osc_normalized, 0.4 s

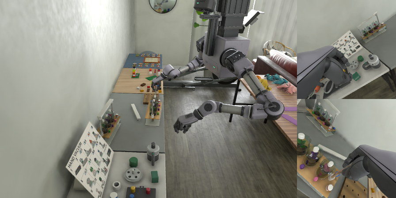R 355 -433 221, 3 -3 -100, 99 -16 3, 4, tips 15 38 124, 21 58 125, 5 57 125, -12 42 56, -28 40 51. L 399 351 323, 16 -5 -99, -95 25 -17, 23, tips 15 -28 124, 22 -66 125, 5 -66 125, -11 -40 66, -27 -38 60. Base. Camera 821 1359 1092, -19 -87 -46, -98 21 1

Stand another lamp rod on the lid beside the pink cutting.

[0.004, -0.004, -0.047, -0.008, -0.005, 0.001, 1.00, 0.000, 0.000, 0.000, 0.000, 0.000, 0.000, 0.000, 0.000, 0.000, 0.000, 0.000, 0.000, 0.000, 0.000, 0.000, 0.000, 0.000, 0.000, 0.000, 0.000, 0.000, 0.51, 0.000, 0.000, 0.000, 0.000, 0.000, 0.000, 0.000, 0.000, 0.000, 0.000, 0.000, 0.000, 0.000, 0.000, 0.000, 0.000, 0.000, 0.000]
